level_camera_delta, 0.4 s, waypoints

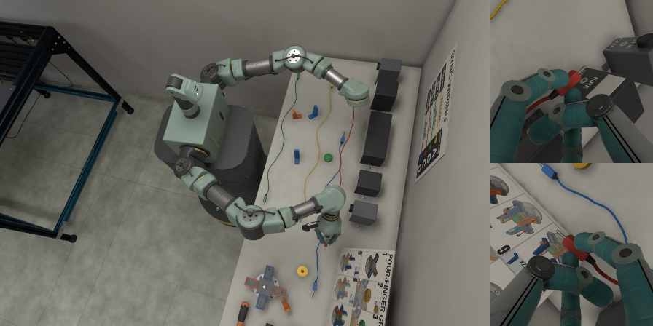R 70 1278 165, -10 86 -49, 17 50 85, 20, tips 0 28 102, 11 5 148, -12 6 147. L 258 1277 804, 15 82 55, 22 -57 79, 20, tips 0 -29 102, 11 -5 148, -11 -5 148. Base. Camera 1437, -17 91 37, 98 19 0

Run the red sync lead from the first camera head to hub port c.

R541439612501450500485t500500500i488499495m511499495 L515440529498552501485t500500500i487501494m513501494 B500500500
